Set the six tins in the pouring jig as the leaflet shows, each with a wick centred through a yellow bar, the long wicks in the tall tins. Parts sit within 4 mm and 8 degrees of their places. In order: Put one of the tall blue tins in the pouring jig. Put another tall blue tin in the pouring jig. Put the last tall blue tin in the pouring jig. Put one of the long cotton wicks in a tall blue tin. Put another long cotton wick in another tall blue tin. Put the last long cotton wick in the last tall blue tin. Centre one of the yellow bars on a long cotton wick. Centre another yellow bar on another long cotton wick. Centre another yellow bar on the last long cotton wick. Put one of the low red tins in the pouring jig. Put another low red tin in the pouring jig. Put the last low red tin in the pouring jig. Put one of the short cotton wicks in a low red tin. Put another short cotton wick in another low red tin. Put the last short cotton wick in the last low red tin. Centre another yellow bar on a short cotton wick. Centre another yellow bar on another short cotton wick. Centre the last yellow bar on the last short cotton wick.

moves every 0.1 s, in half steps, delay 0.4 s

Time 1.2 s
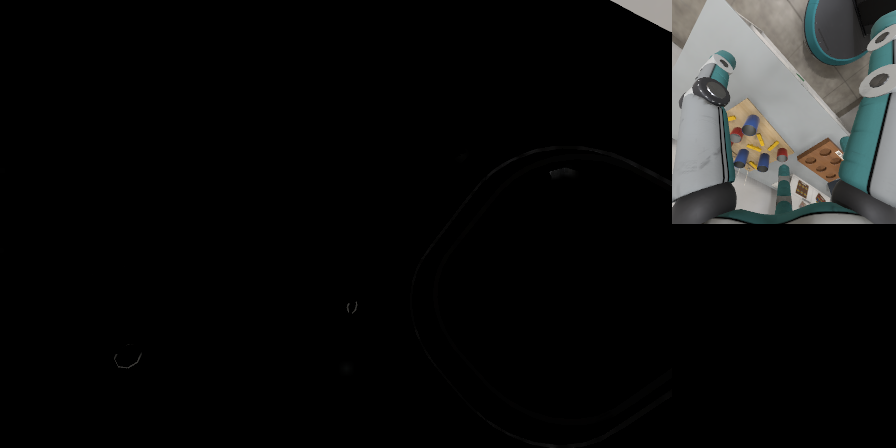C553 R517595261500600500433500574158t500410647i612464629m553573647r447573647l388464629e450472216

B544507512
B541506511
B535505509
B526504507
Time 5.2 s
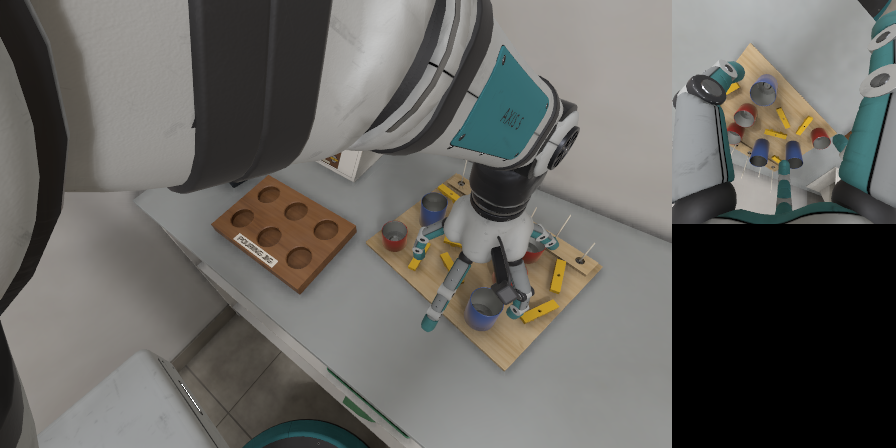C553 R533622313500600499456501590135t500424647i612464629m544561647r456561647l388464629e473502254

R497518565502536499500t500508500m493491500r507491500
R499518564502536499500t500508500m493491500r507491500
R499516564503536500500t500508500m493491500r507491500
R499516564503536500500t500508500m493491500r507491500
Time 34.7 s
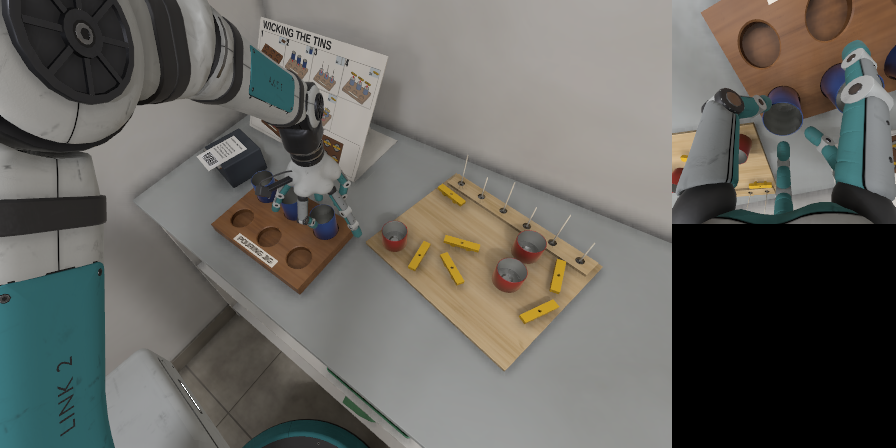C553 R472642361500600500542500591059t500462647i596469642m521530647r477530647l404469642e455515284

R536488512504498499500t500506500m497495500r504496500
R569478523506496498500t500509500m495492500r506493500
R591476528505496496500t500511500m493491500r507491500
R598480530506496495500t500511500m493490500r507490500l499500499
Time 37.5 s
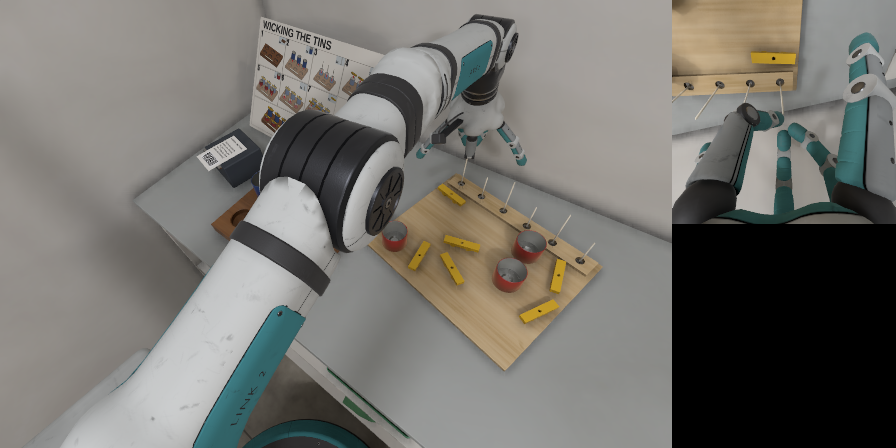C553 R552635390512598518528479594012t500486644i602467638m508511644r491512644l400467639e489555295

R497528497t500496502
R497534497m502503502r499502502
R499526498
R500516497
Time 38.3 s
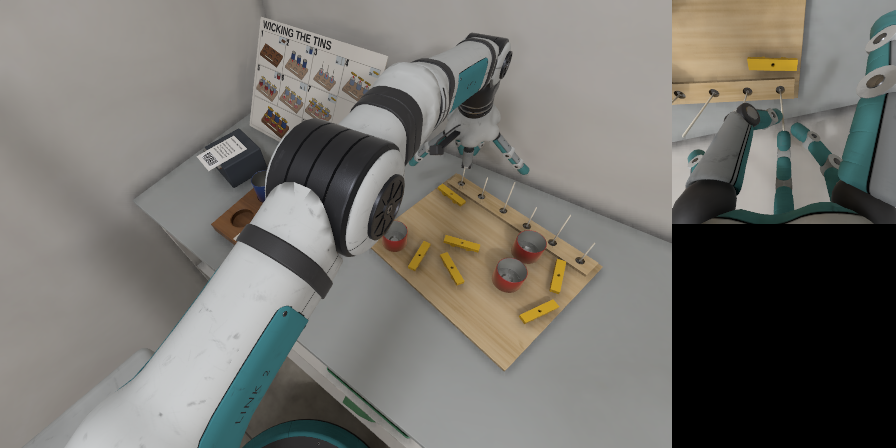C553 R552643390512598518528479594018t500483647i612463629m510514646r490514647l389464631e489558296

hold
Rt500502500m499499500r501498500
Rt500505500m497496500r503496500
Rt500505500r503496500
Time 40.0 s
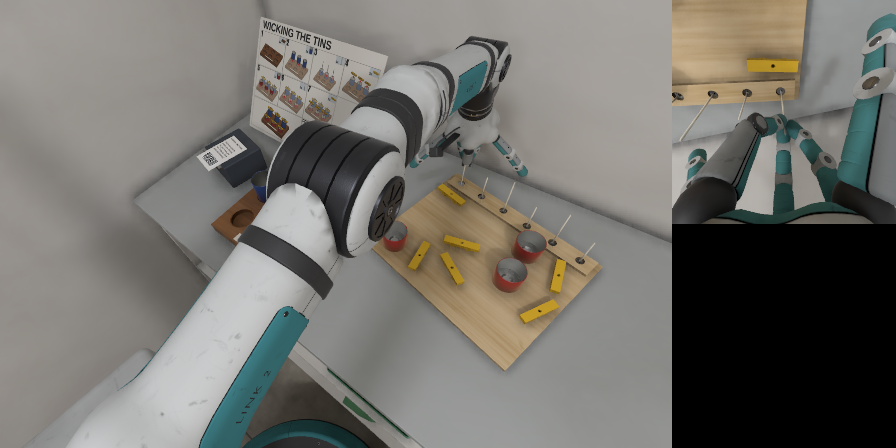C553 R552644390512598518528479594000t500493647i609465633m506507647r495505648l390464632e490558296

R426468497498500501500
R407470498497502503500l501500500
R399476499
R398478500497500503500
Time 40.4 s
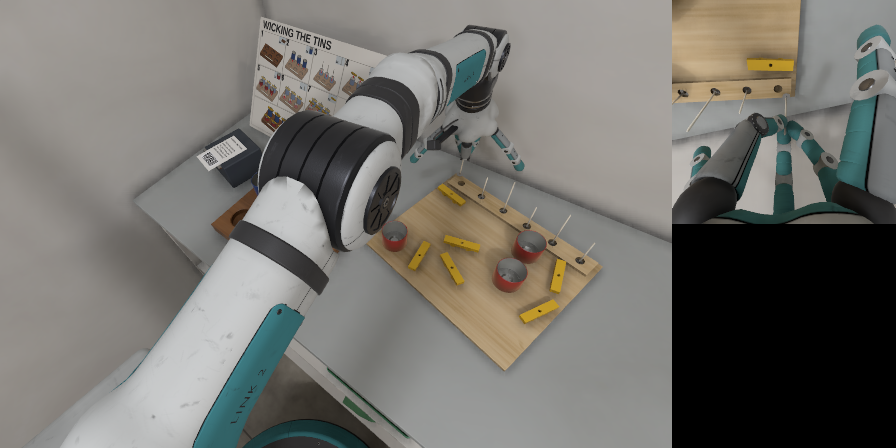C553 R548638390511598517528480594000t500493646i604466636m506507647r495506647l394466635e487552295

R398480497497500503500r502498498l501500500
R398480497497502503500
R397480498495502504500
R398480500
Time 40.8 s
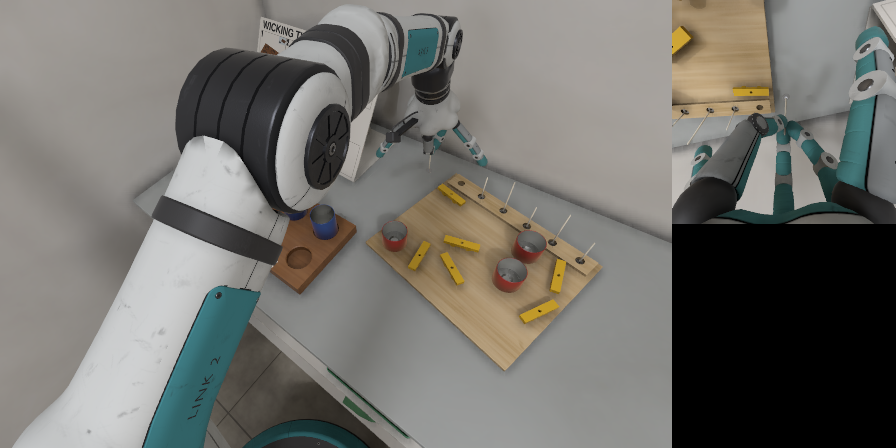C553 R526633391511598516529482594000t500493646i604467636m506507647r495506647l396466636e477537294

R399480499497500503500
R399480499497502503500
R398480500495502504500
R397480498
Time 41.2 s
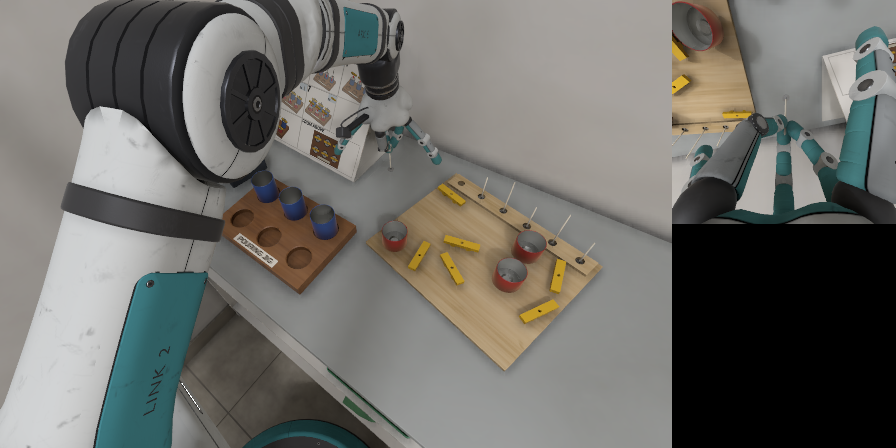C553 R504629391509599513530485594000t500493646i604467636m506507647r495506647l397466636e466529293

R398480500498500504500
R399480499497500503500
R399480499497502503500
R397482498497502503500
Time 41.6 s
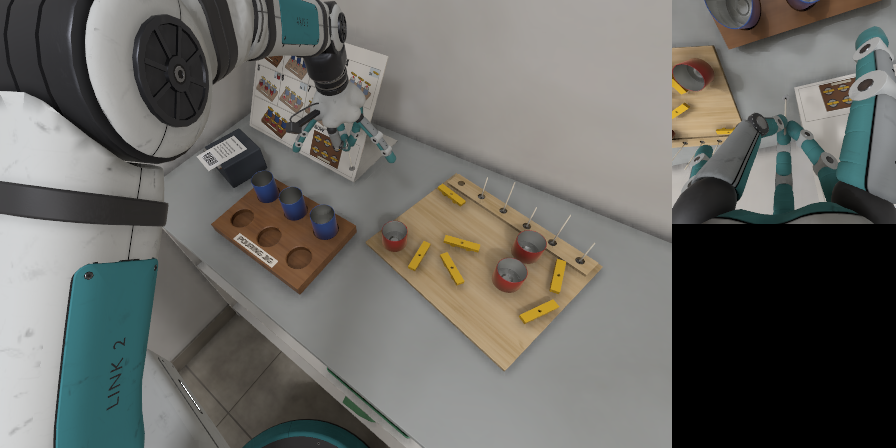C553 R482625391508599511531487594000t500493646i604467636m506507647r495506647l397466636e457524292

R398482500497500503500
R405484499497500503500
R415490499498502504500
R428496498
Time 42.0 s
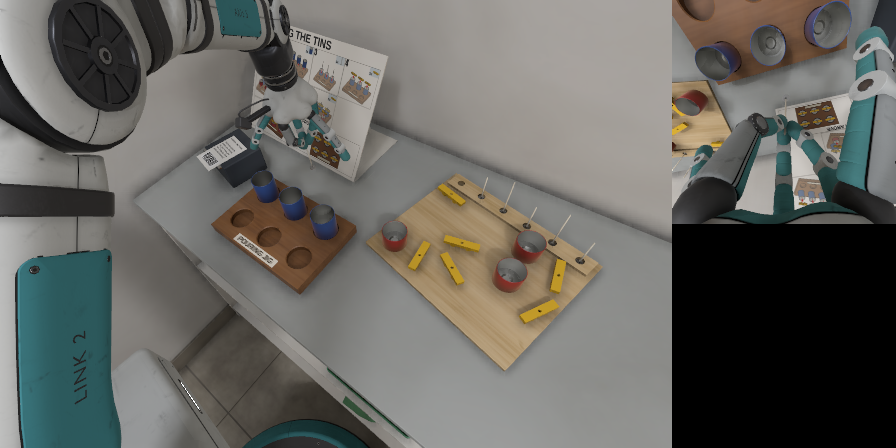C553 R459621391506599509532490594000t500493646i604467636m506507647r495506647l397466636e447521291

R443502498498500501500
R462508498498500501500t500503498m499496498r501498499
R477512498
R492508496
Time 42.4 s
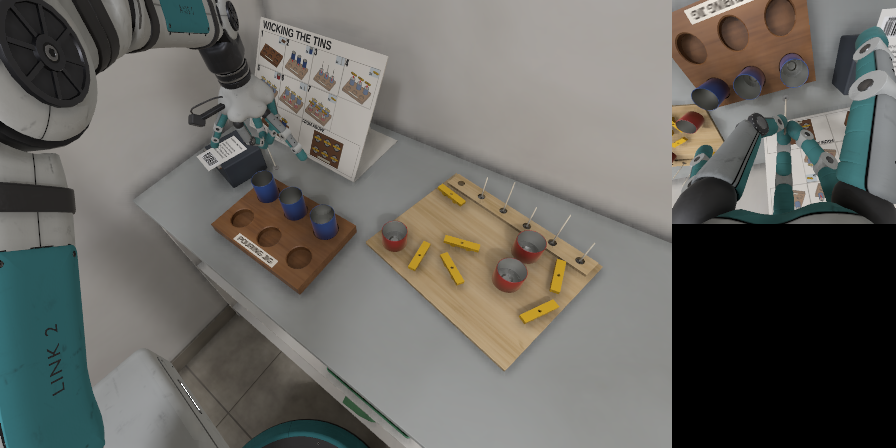C553 R440620391505600507533492594000t500493646i604467636m506507647r495506647l397466636e440521291

R497502497
hold
hold
hold
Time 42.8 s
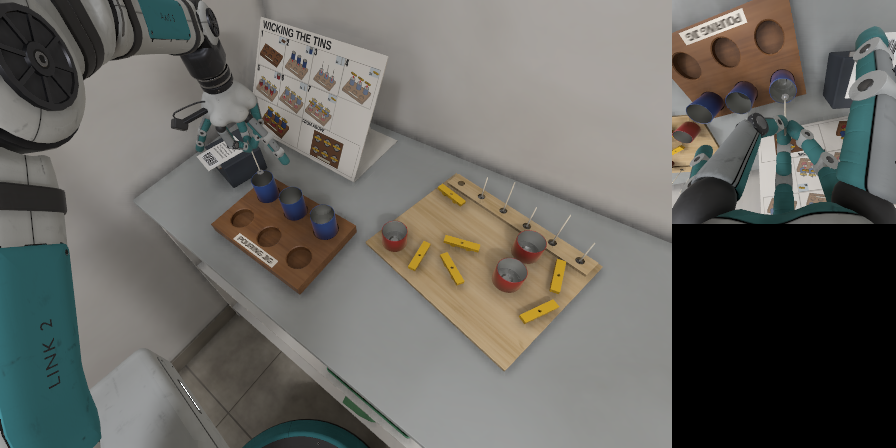C553 R435622391504600506533493594000t500494646i604467636m506507647r495506647l397466636e438522292

R500524494
R501552492498500501500
R501566492t500502499m497497498
R500562494
R500552494
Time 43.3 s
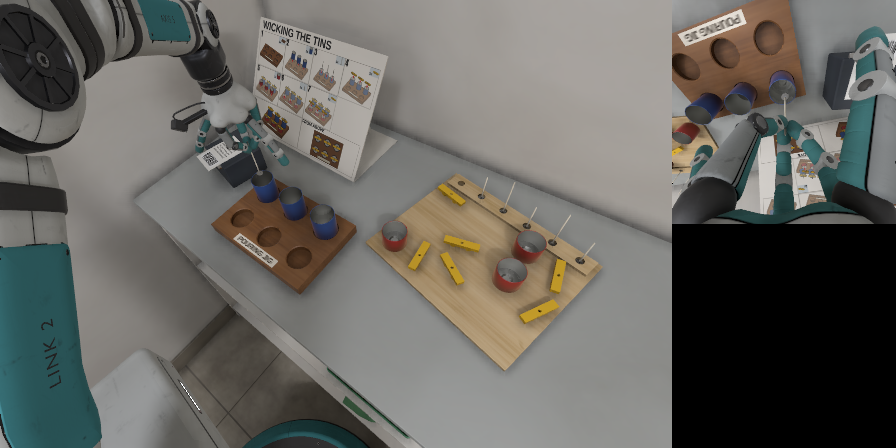C553 R434624391504600506533493594000t500494646i604467636m506507647r495506647l397466636e438523293

R500540494
R500524497
R500510497
R500502497
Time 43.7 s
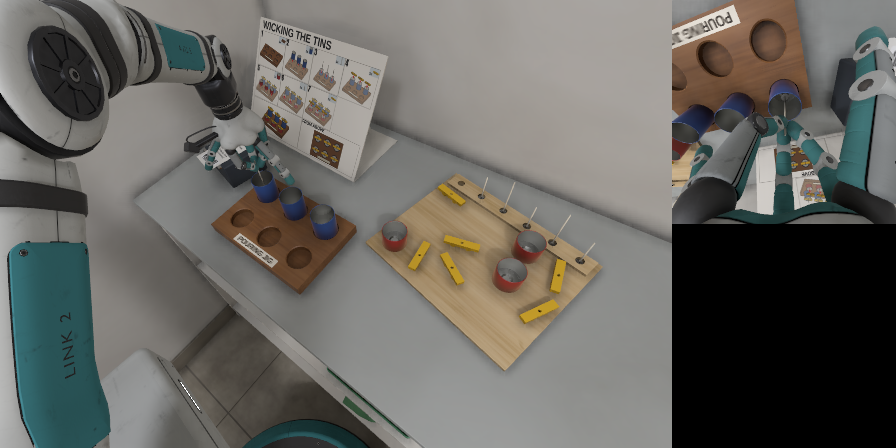C553 R434638390504600505533494594000t500494646i604467636m506507647r495506647l397466636e438528296

hold
hold
hold
R500498497t500501500m499498499r501499500
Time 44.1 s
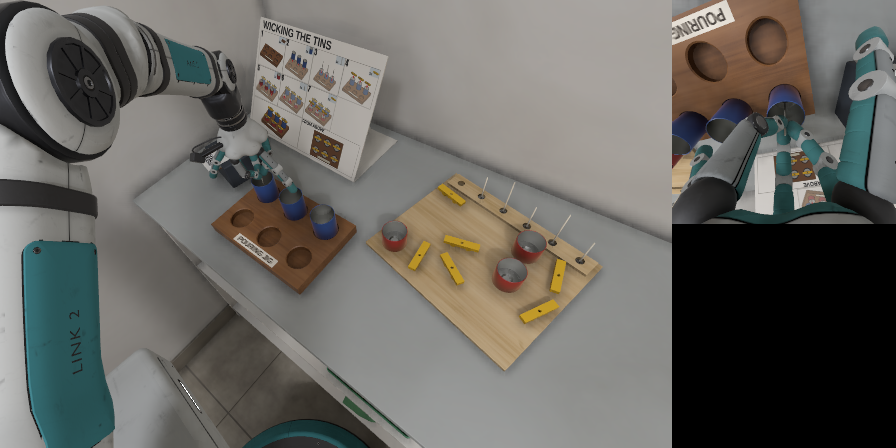C553 R434642390504600505533494594000t500494646i604467636m506507647r495506647l397466636e438530297

Rt500499500m500499500r500499500
Rm500501500r500501500
R500496497m501501500
Rt500499500r499501500
R500494497t500498500m501501500r499501500
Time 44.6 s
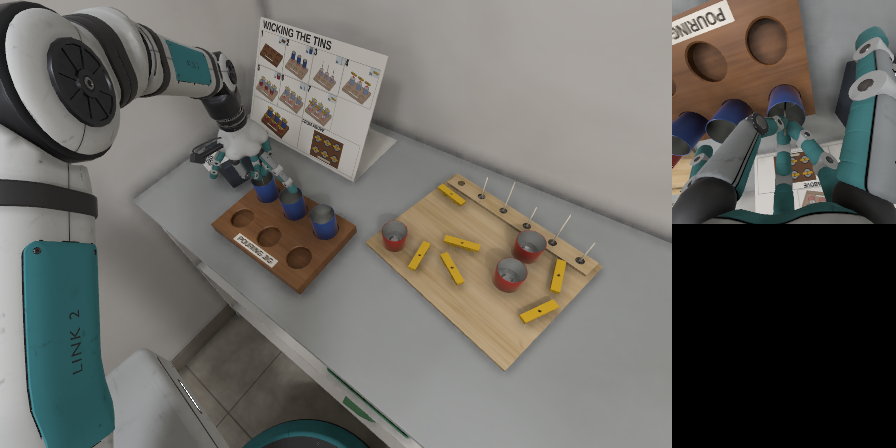C553 R435642390504600505533494594000t500493646i604467636m506507647r495507648l397466636e438530297

Rt500495500i501500500m503504500r497504500l499500500
R500490497t500492500i504498497m504506499r495507499l495498497
R503472497i506498495m503505499r496506499l494498495
R512456495m502503500l493498495
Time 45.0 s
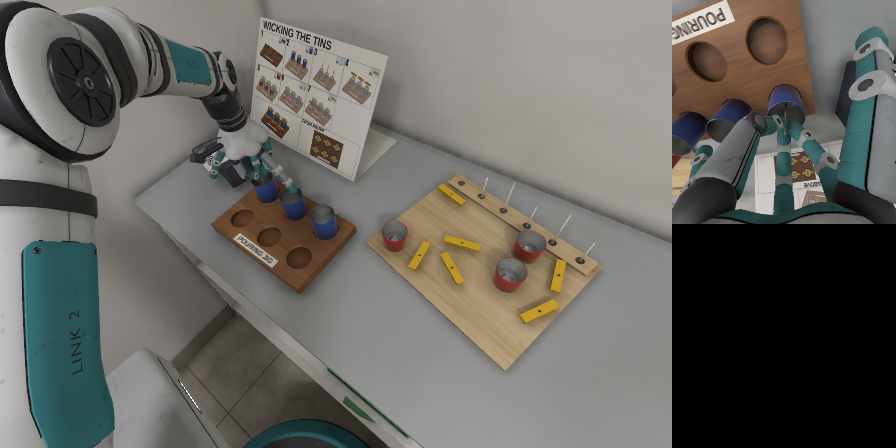C553 R435642390504600505533494594003t500492646i604467636m507508647r494507648l397466636e438529297

R545460488i506498494l495499496
R580474483i506498494l496499497
R601486480502500499500t500499500i506498494
R607490478i504499496
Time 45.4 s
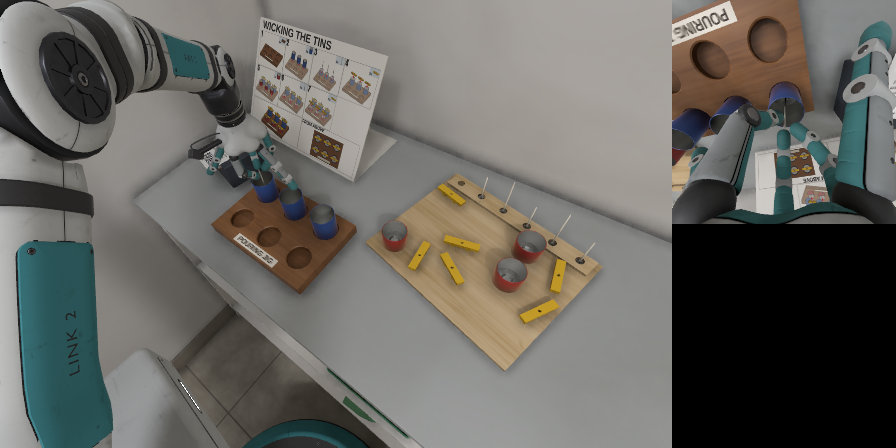C553 R436637390504600505533494594017t500484646i607465634m510513646r490513647l391464633e438527296

R607492478
R608494479i504499496
R608498479500500497500i504498496
R607496478
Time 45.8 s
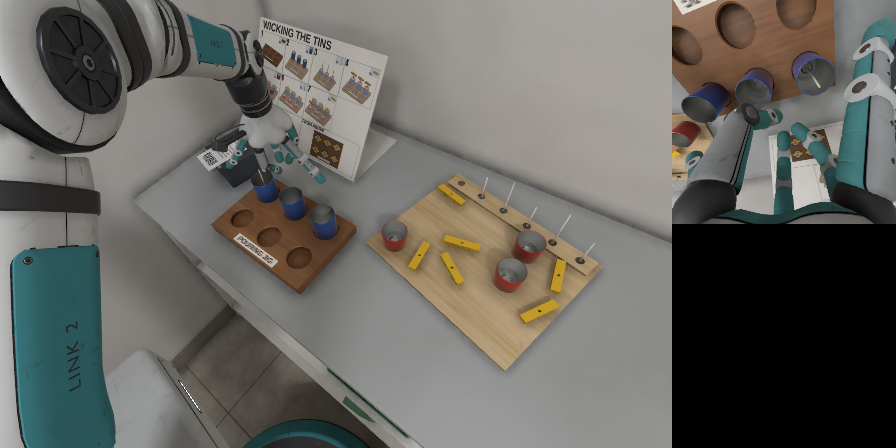C553 R456633387504600506533493594018t500483646i609465633m510514647r490514647l387463629e447523292

R607496478
R607496478
R607496478i504499496
R608494479
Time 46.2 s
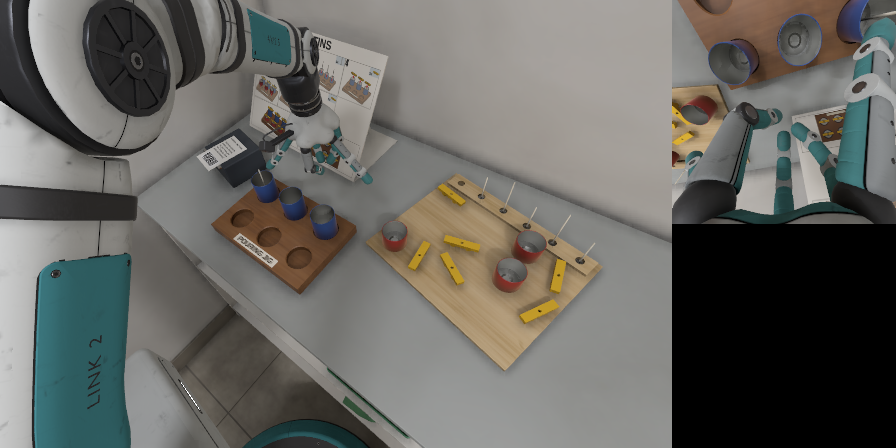C553 R479633383505600506533493594019t500483646i609464632m510514647r490514647l387463629e457522290

R608496479502500499500
R607496478
R607496478500500497500
R608496479
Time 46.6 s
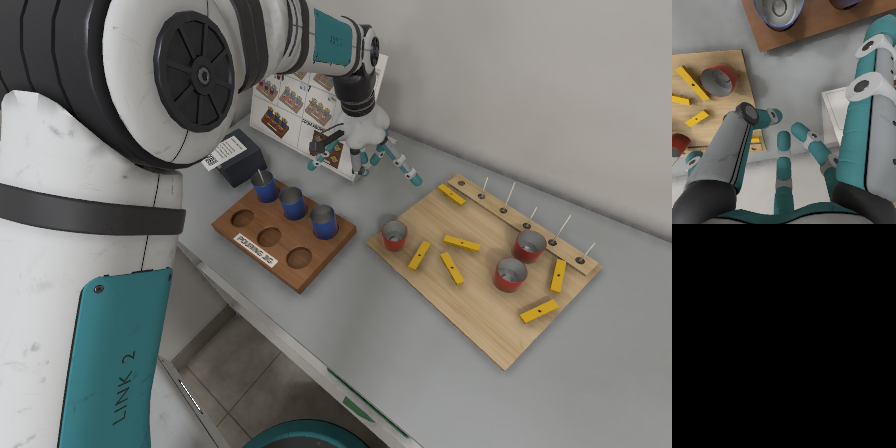C553 R503632379505600506533493594019t500483646i610464632m510514647r490514647l387463629e467524289

R607496478502500499500
R608496476
R608496476
R605498479500500497500
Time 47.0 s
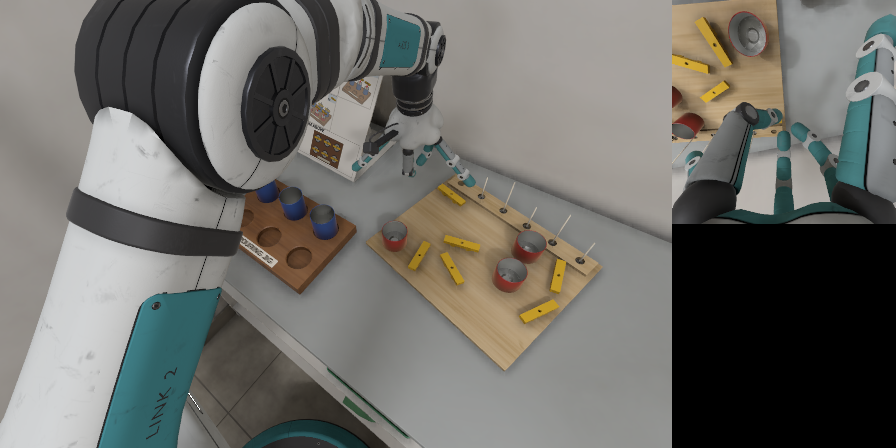C553 R526632375506600506533492594019t500483646i610464632m510514647r490514647l387464629e477529288

R599500481
R592504482
R580508483502500499500
R562512487
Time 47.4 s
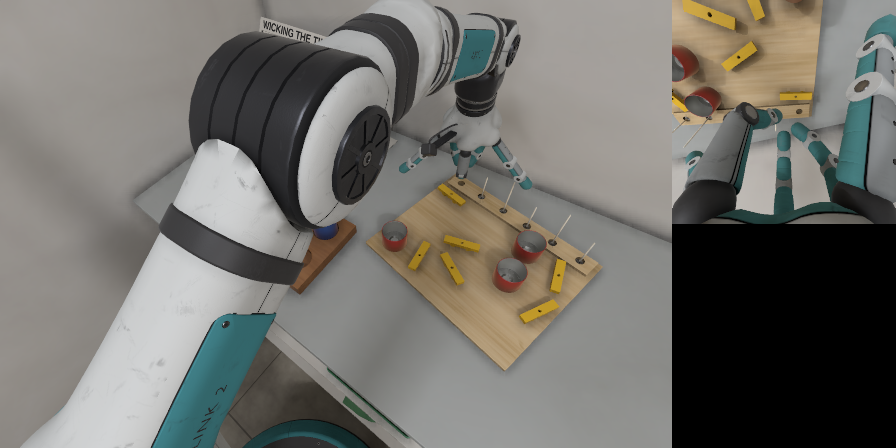C553 R550631371506600507533491594019t500483646i610464632m510514647r490514647l387464629e488538287

R539514491
R520514493502500499500
R509508495
hold
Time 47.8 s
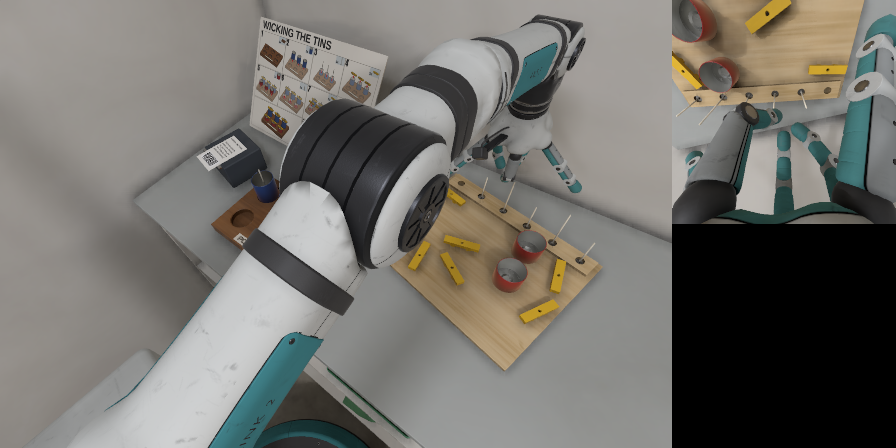C553 R567633368506600507532491594019t500483646i610464632m510514647r490514647l387463629e497552287

R500498497
R500498497
hold
hold
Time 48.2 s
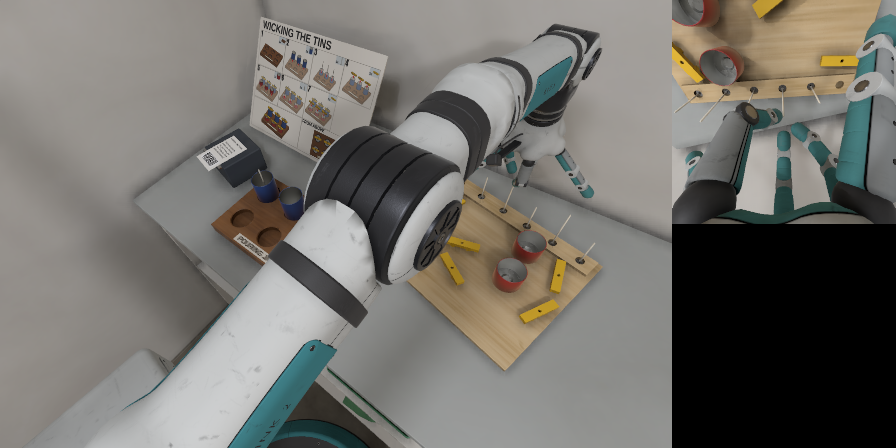C553 R570636367507599508532490594019t500483646i610464632m510514647r490514647l387464629e499555287

hold
R499512496
R499528496
R499532496
R500526497500500500500
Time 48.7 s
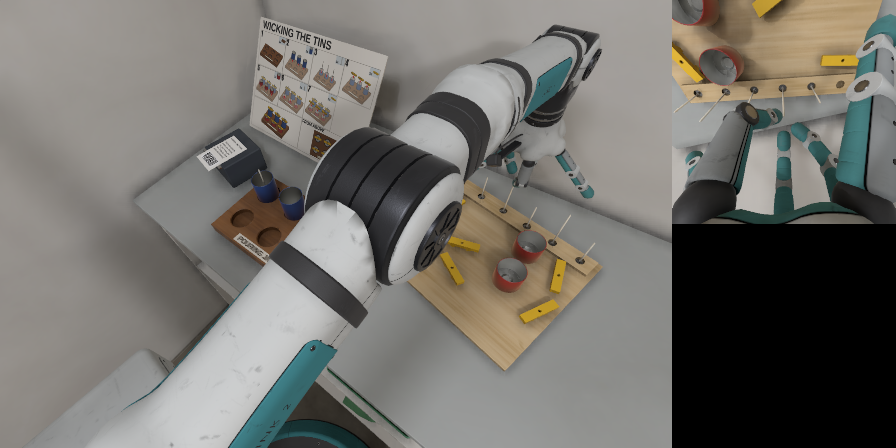C553 R570636367507599508532490594019t500483646i610464632m510514647r490514647l387464629e499555287

R499516496
R499506496
R500498497500500500500
hold
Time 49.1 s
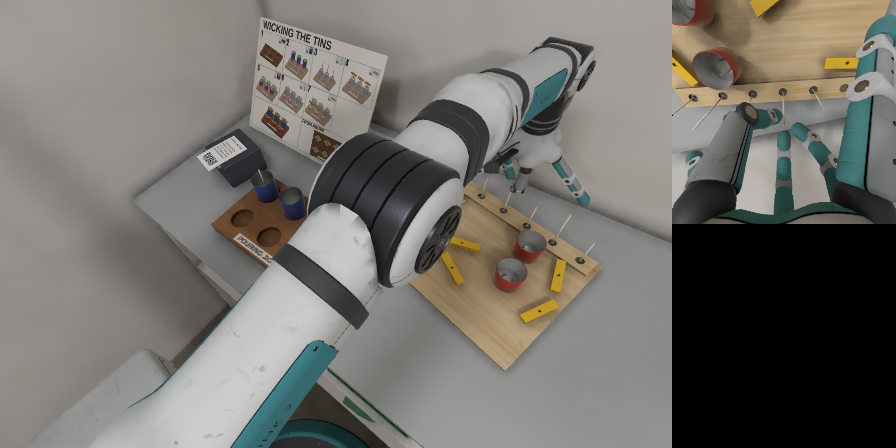C553 R570641367507599508532490594019t500483646i610464632m510514647r490514647l387463629e499558288

hold
hold
Rt500501501i502499498m499498500r501499500
Rt500504501m497496500r503496500
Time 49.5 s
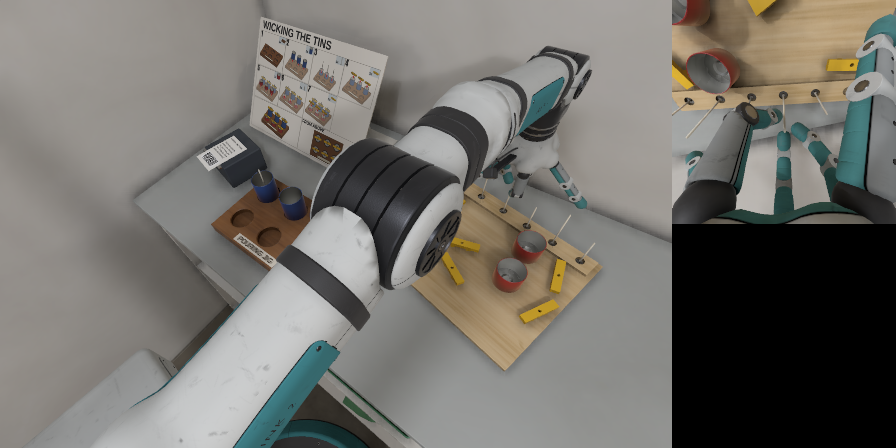C553 R571643367507600507532491594019t500483646i610464632m510514647r490514647l387464629e500559288

hold
Rt500506500m496495500r503496500
Rt500506500m496495500r503495500
Rt500506500m496495500r503496500
Rt500506499m495494501r504495499
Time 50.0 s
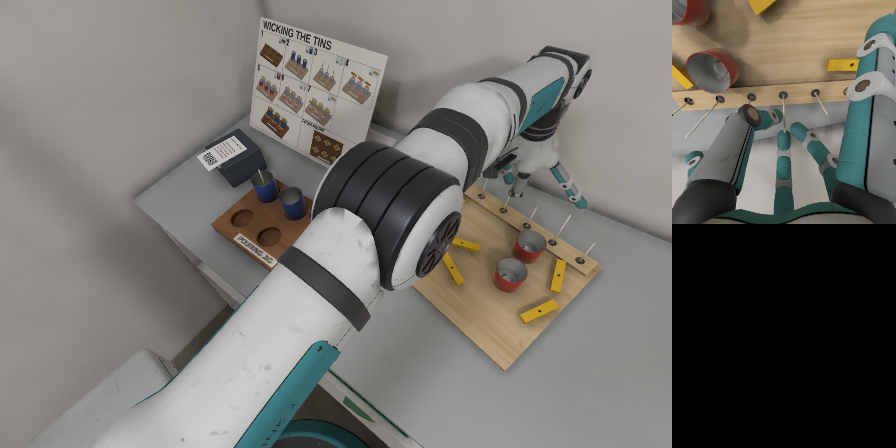C553 R571643367507600507532491594013t500486647i611464631m509511647r491512647l387463629e500559288

Rt500505499m495495501r506494501
Rt500503498i501500499m496496497r504497498l501500501
Ri499500501m497496495l503501502
Ri498501501r501499496l503501503
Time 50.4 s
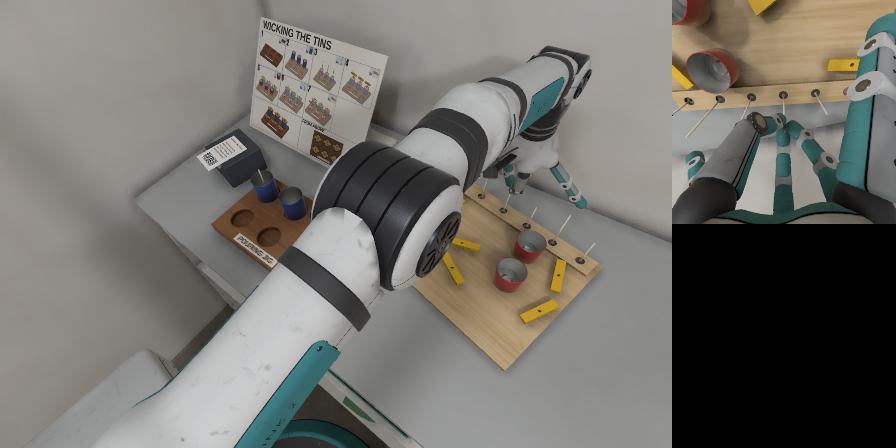C553 R571643367507600507532491594003t500492647i611464631m506507649r493508648l387463629e500559288

Ri499501501m498498497l503501503
R497492497i499501501l505502504
R492478496i496501503m498497498l502501502
R483462499
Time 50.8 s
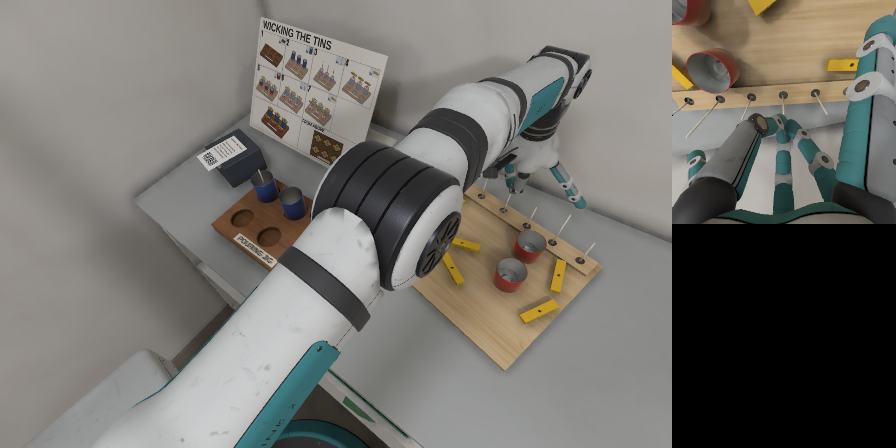C553 R571643367507600507532491594000t500493647i609464633m505506648r495506647l390464632e500559288

R454460502500502500500i497501502m499497498l502500501
R424468504498504501500i498501501l501500500
R405472505498504501500
R400476506498504501500t500503498i499500501r500498499l502501501
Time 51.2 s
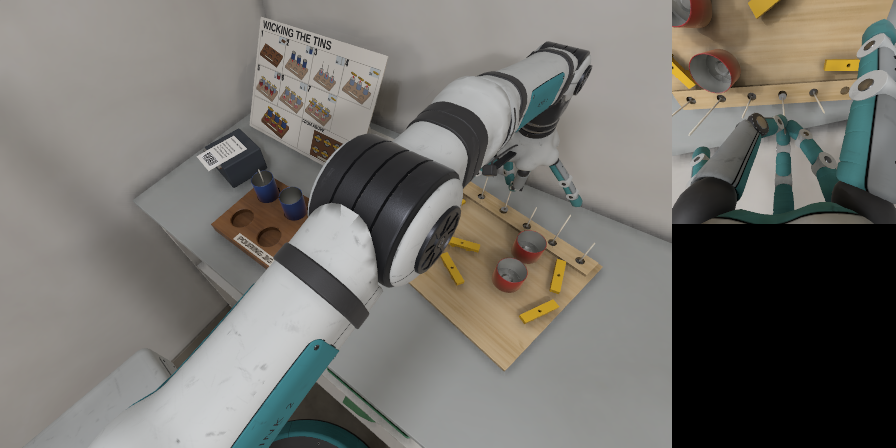C553 R569639368507599508532491594000t500493646i606466635m506507648r495506647l392465634e498555288

R399478504498504501500
R399480504500504503500
R397480506500504503500
R397480506497504503500
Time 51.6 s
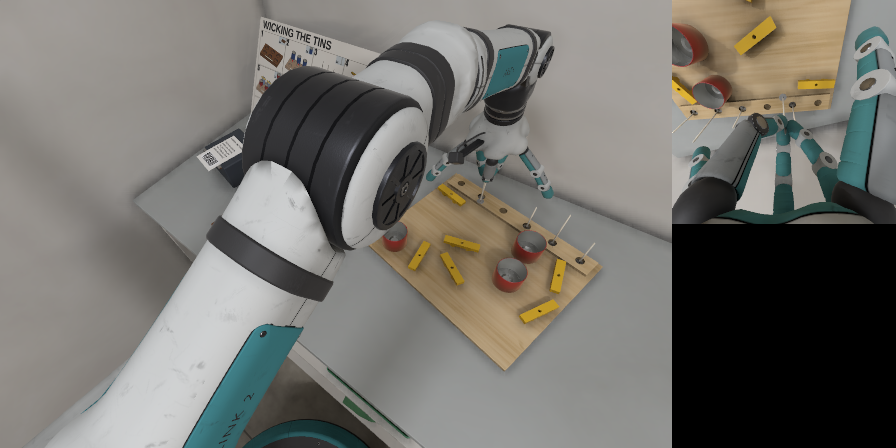C553 R550634369507600507535491593000t500493646i604466636m506507648r494506647l394466635e488538287

R397480506497504503500
R397480506500504503500
R397480506500504503500
R397480506498504501500
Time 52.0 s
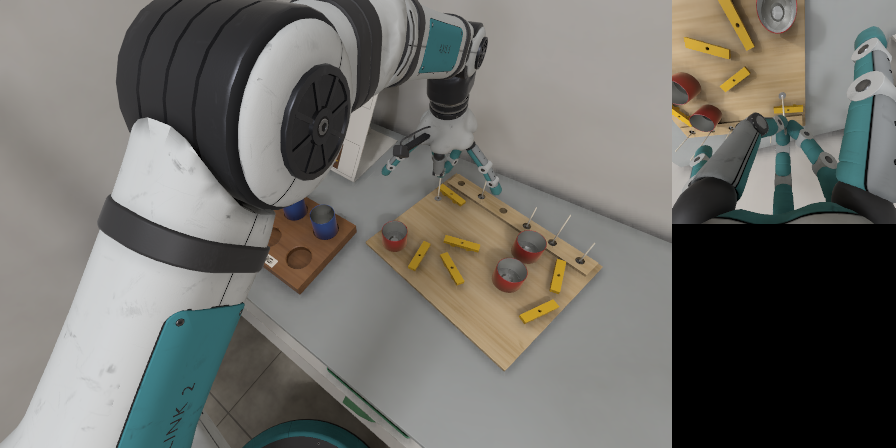C553 R528630371506600505538493592000t500494646i604466637m506507648r494506647l396466636e477526286

R399480507498504501500
R397480506500504503500
R397480506498504504500t500502499m498497498r502499499
R397480506497504503500
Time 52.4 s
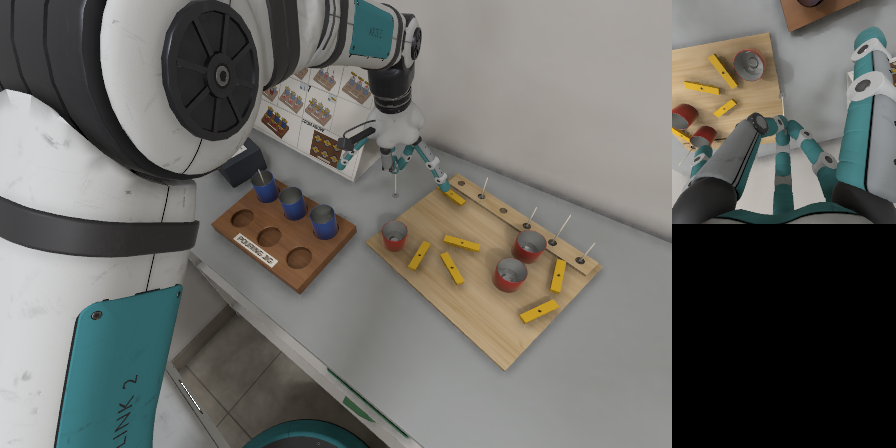C553 R505626372505600505541494591000t500494646i603466637m506507648r494506647l396466636e467519284

R397482506498504501500
R400482506500504503500
R407486505500504503500
R414490504500504503500
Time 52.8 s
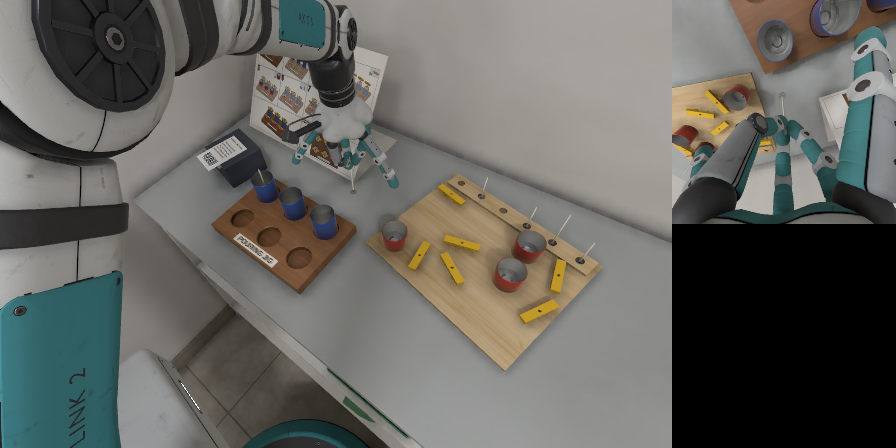C553 R483622374504600503544495590000t500494646i603466637m506507648r494506647l396466636e457515283

R427496504498504501500
R442502502
R462510501
R479512500
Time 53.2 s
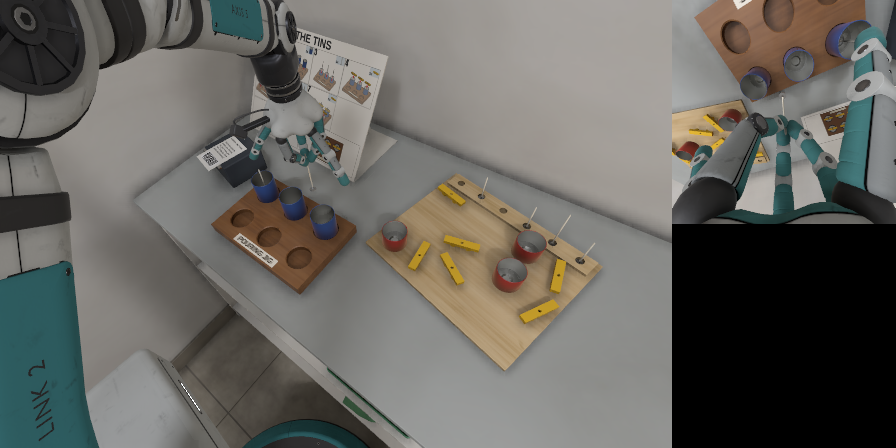C553 R462620376503600503547496588000t500494646i603466637m506507648r495506647l396466636e449513282

R492506496501502502500
R497500497
R499498498
hold
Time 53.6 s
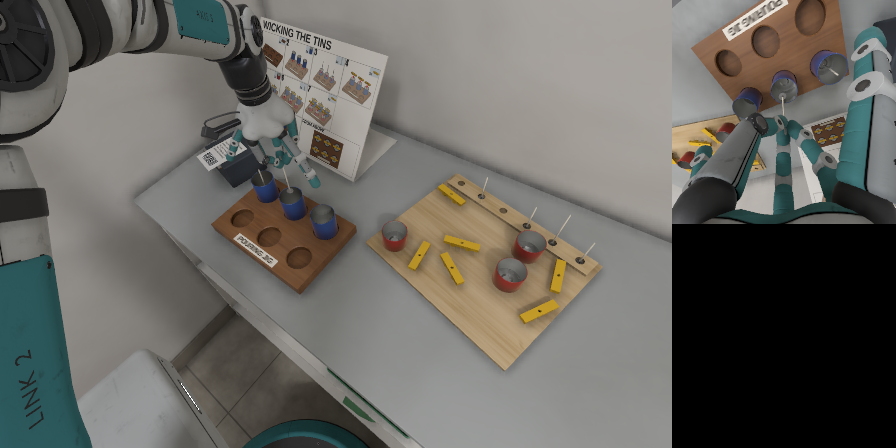C553 R453622377503600502548497588000t500494646i603466637m506507648r495506647l396466636e446514284

hold
hold
R500524497
R502550499
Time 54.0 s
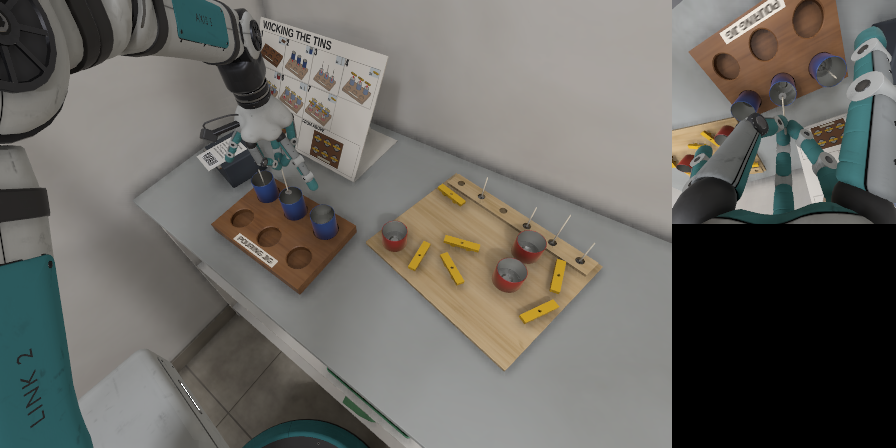C553 R453622377503600502549497587000t500494646i603466637m506507648r495506647l396466636e445514284

R502564499
R502562499
R502554496
R500540494
R500522497
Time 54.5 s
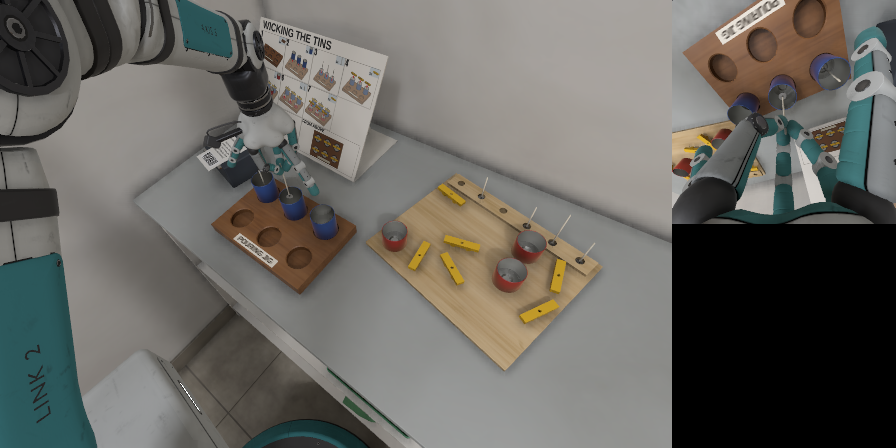C553 R453629377503600502549497587000t500494646i603466637m506507648r495506647l396466636e446517287

R500510497
R500502497
hold
hold
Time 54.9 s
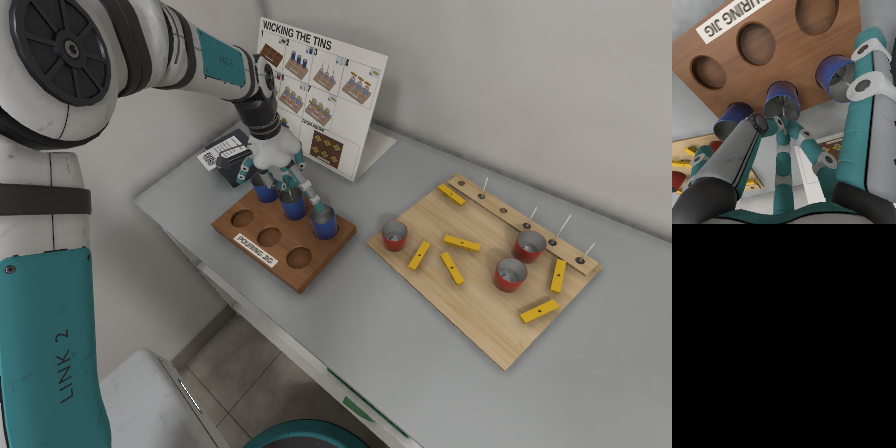C553 R453640377503600502549497587000t500494646i603466637m506507648r495506647l396466636e446521291

R500498497m498498499r501498499
R500500497t500501500m499499500r500499500
Rt500499500m501500500r500501500
R500496497m501500500r500501500
